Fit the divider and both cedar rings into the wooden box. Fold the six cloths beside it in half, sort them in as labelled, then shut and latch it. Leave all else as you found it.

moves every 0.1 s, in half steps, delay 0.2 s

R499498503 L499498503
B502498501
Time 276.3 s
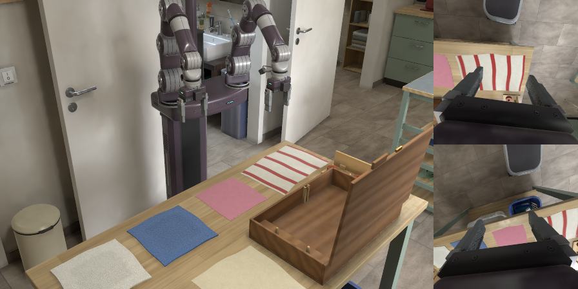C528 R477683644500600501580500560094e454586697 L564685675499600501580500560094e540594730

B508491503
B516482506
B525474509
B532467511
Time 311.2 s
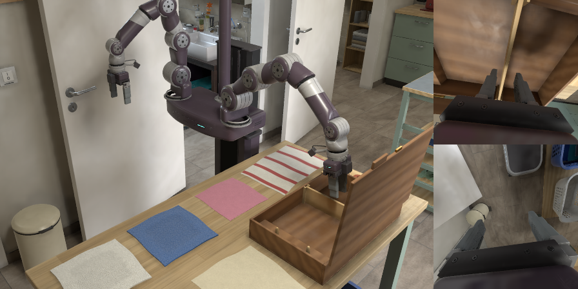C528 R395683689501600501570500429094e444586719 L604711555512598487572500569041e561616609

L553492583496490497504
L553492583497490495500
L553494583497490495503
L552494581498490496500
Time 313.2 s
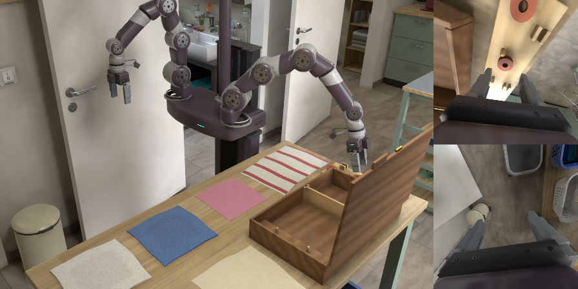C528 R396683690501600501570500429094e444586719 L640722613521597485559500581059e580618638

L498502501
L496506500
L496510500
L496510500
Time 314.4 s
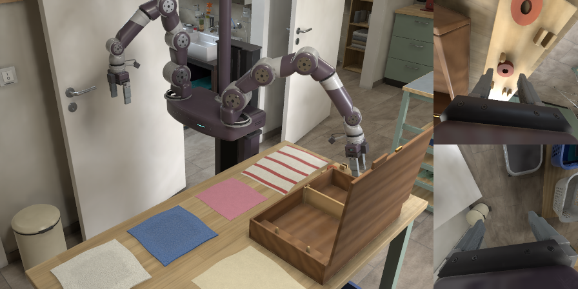C528 R396683690501600501570500429094e444586719 L639728612521597485559500581053e582621637

L496508502
L496510502
L498510501
L498508501
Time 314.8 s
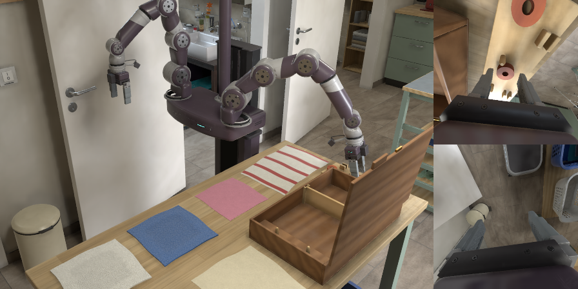C528 R396683690501600501570500429094e444586719 L639730612521597485559500581053e583623636

L498510501
L497510499
L497510499
L496508502
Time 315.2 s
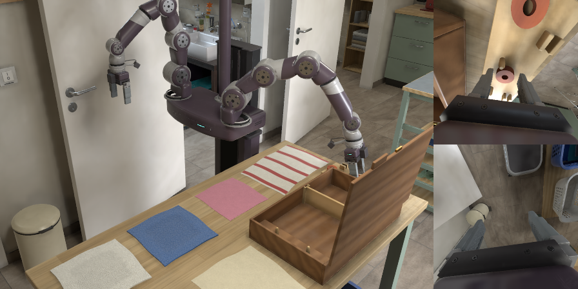C528 R396683690501600501570500429094e444586719 L639733612521597485559500581053e584625636

hold
L498498501
hold
hold
hold
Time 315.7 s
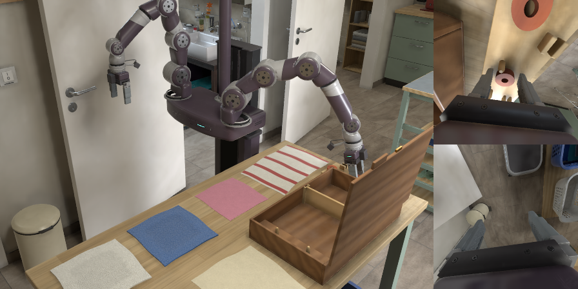C528 R396683690501600501570500429094e444586719 L639734612521597485559500581053e584625636

hold
L497496499
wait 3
L496498502500500500460
L496498502500500500460
L498498501500500500460
L498498501500500500490
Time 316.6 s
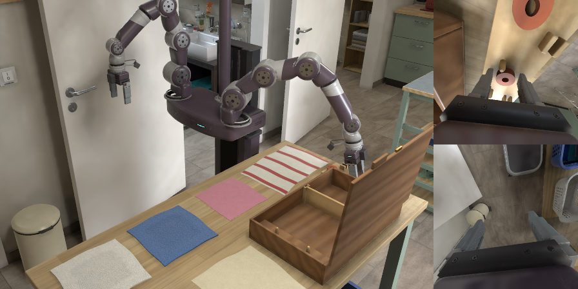C528 R396683690501600501570500429094e444586719 L639734612521597485559500581039e584625636

L498498501500500500490
L498498501500500500490
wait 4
L497480499
L497464499
L498456501
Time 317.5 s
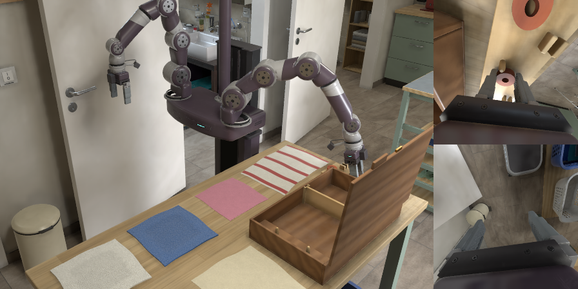C528 R396683690501600501570500429094e444586719 L639734612521597485559500581038e584625636

L496454502
L492446497
L487438488
L479438481
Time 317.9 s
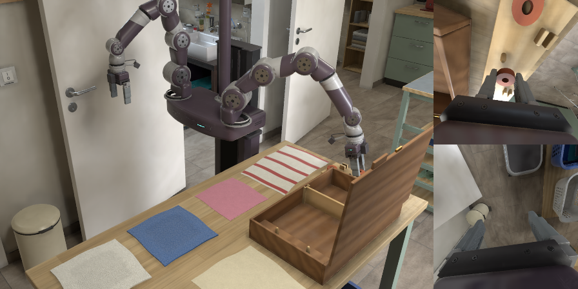C528 R396683690501600501570500429094e444586719 L639724612521597485559500581038e580618637

L472444476500502500500
L461460464500514500500
L451476451500528500500
L442488440500534500500
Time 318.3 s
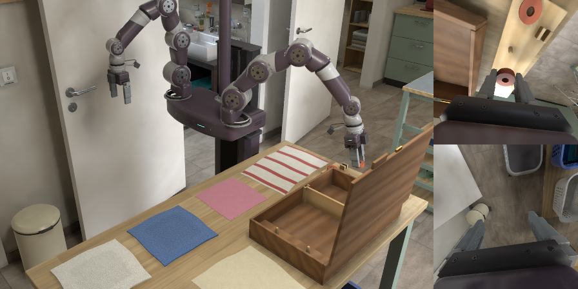C528 R396683690501600501570500429094e444586719 L635712608521596485560500580038e573610636

L435494434501534502500
L433496433499534503500
L433496433498536501500
L433496433498536501500
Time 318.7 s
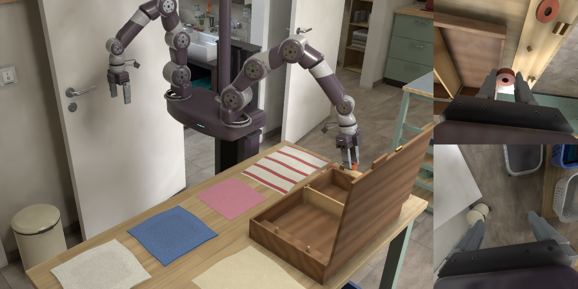C528 R396683690501600501570500429094e444586719 L622710595517597481577499564038e567608631

L432496432500536500500
L432498432500536500500
L433498433498536501500
L433498433498534501500
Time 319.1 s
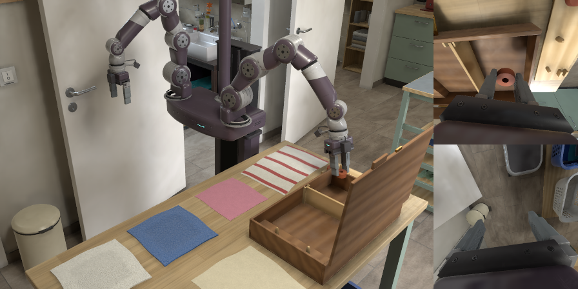C528 R396683690501600501570500429094e444586719 L609710581511597477591499541038e561607624

L433496433498534501500
L433496433500536500500
L433496433498536501500
L433496433498534501500
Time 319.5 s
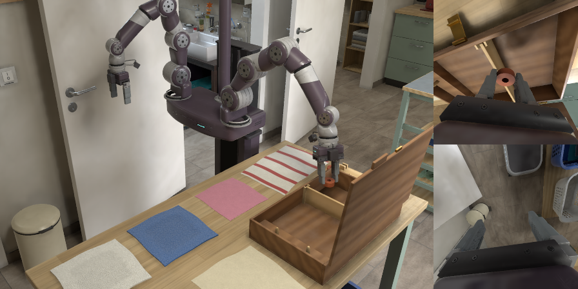C528 R396683690501600501570500429094e444586719 L593710565504597475599499514038e556607618

L435496434498534501500
L433496435500536500500
L433498433498536501500
L433496433498534501500
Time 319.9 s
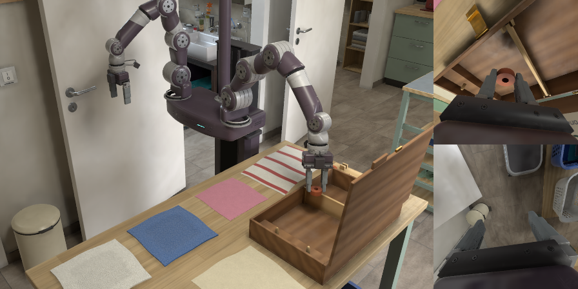C528 R395683689501600501570500429094e444586719 L581709553498597475600499492038e551610611

L433496435498534501500
L433496435500536500500
L434498437498536501500
L435502439498534501500
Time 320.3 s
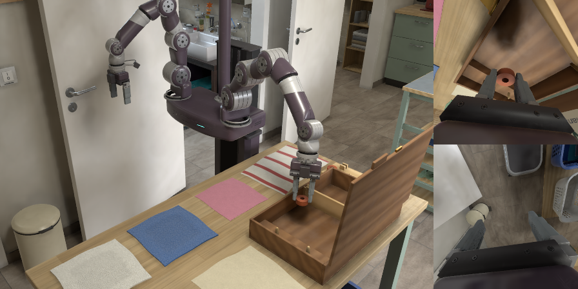C528 R395683689501600501570500429094e444586719 L567709539492597476594500467038e546614602

L439506441498532501500
L444516448498520501500
L453522456
L471516474
